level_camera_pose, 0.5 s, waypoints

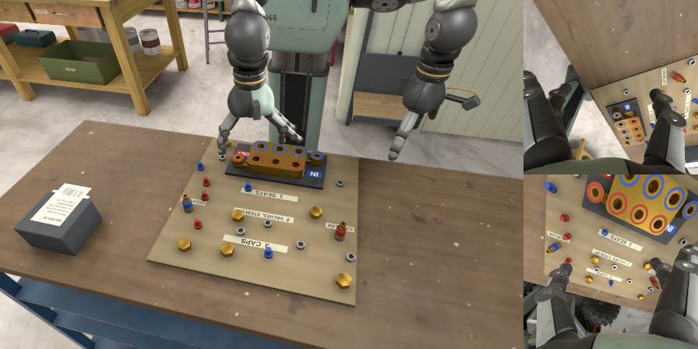R -28 437 531, 0 100 0, 97 0 24, 119, tips 0 -70 145, 23 98 133, 0 67 147, -23 100 132. L 316 437 545, -1 100 0, -62 -1 -79, 120, tips 0 70 145, 23 -102 130, 0 -67 147, -23 -102 130. Base. Camera 618, -1 71 70, 100 2 0
R493609383500600500597500524119t500500500i500500500m500500500r500500500 L579609386499600500438499421120t500500500i500500500m500500500r500500500 B500500500

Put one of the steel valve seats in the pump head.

R488610389500600501592499539086t500505499i500505496m500496499r500503497 L579609386499600500438499421067t500473503i500503503m500541501r500503503
